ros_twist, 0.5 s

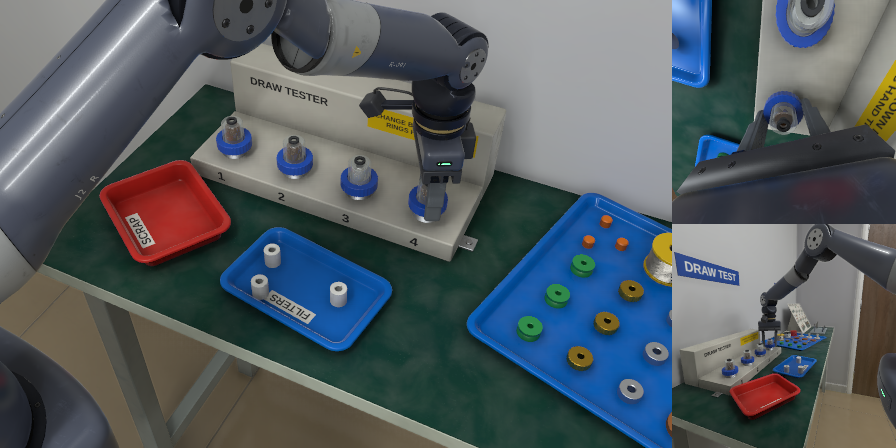R 643 -195 64, 0 0 -100, 83 56 0, 49. Base. Camera -19 -460 722, 60 37 -71, 53 -85 0

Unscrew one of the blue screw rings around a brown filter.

twist: {linear: {x: 0.000, y: 0.002, z: 0.002}, angular: {x: -0.01, y: -0.01, z: 2.24}}
gripper: {position: 0.044}
cmd_vel: {linear: {x: 0.000, y: 0.000}, angular: {z: 0.000}}
